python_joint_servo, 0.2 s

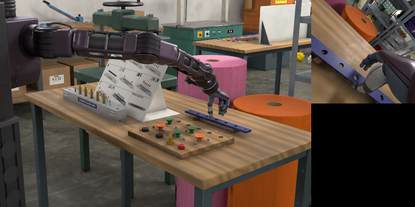R joints 89 68 -121 54 104 -27 9, 519 -569 47, 0 0 -100, 92 -39 0, 40, tips 13 13 105, 20 66 105, 5 66 105, -8 34 55, -18 33 50. Torso joints 640. Base. Camera -1039 -1154 550, 85 46 -27, 48 -88 0
arm.servo_j([1.548, 1.191, -2.116, 0.947, 1.815, -0.473, 0.154])
arm.gripper.move(0.040)
arm.move_thumb(0.013, 0.013, 0.105)
arm.move_index(0.020, 0.066, 0.105)
arm.move_middle(0.005, 0.066, 0.105)
arm.move_ring(-0.008, 0.034, 0.055)
arm.move_little(-0.018, 0.033, 0.050)
torso.move(0.640)
base.move(0.000, 0.000, 0.000)

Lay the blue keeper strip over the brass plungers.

arm.servo_j([1.485, 1.170, -2.092, 0.910, 1.859, -0.441, 0.119])
arm.move_index(0.020, 0.065, 0.106)
